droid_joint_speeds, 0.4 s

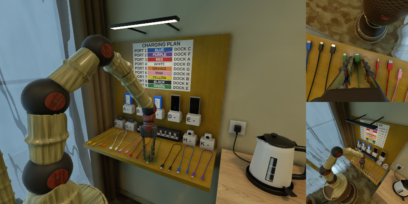R joints 10 8 35 98 -7 48 158, 488 -107 23, -16 -6 -99, -29 96 -1, 26. Torso joints 98. Base. Camera -181 -457 552, 87 42 -26, 43 -90 0

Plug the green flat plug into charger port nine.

[0.00, 0.00, 0.00, 0.00, -0.01, -0.01, 0.01, 1.00, 0.000, 0.000, 0.000, 0.000]
